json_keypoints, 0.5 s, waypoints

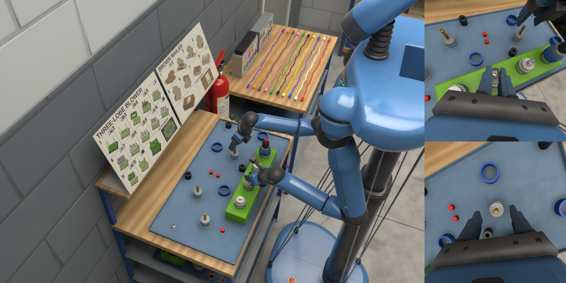R 532 -100 108, 33 -8 -94, -24 -97 0, 62. L 385 104 154, 61 -36 -71, -51 -86 0, 17. Base. Camera 41 1214 1557, 30 -63 -71, -91 -41 -2
{"right": {"points": [492.0, -90.1, 220.9, 542.2, -60.4, 108.3, 522.2, -139.8, 108.3]}, "left": {"points": [312.1, 147.0, 239.2, 375.5, 87.8, 154.4, 394.7, 119.7, 154.5]}, "base": [0.0, 0.0, 0.000]}

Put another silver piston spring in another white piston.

{"right": {"points": [492.6, -90.0, 220.6, 542.6, -60.4, 108.0, 522.7, -139.7, 108.0]}, "left": {"points": [306.2, 145.3, 230.3, 369.7, 86.6, 145.6, 386.7, 113.5, 145.6]}, "base": [-0.1, 0.1, 0.000]}
